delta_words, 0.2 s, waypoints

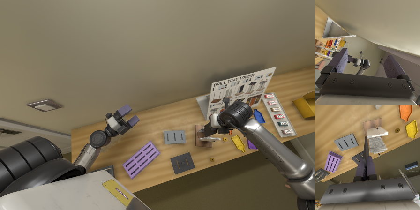R 276 581 133, 0 100 -1, 100 0 -9, 4. L -120 550 184, 76 -4 65, -21 -96 18, 94. Base. Camera 867, 0 92 39, 100 0 0

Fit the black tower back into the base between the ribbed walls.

R right 1 down 56 tipaway 0 close 4 L right 0 B500500500
